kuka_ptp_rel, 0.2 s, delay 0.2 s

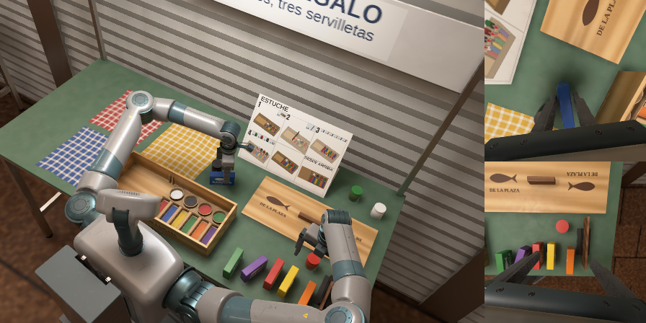R joints -9 128 12 121 124 -72 33, 435 -417 175, 0 0 -100, 0 -100 0, 128. L joints 103 25 -100 97 101 -83 18, 609 86 50, 0 -1 -100, -79 -61 0, 40. Torso joints 595. Base. Camera -245 -504 1390, 55 34 -77, 60 -80 8

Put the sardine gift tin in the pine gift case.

R: PTP_REL {A1 0.02, A2 0.03, A3 0.04, A4 -0.04, A5 0.06, A6 -0.06, A7 -0.03}
L: PTP_REL {A1 0.51, A2 -0.08, A3 -0.65, A4 -0.02, A5 0.39, A6 0.48, A7 -0.12}
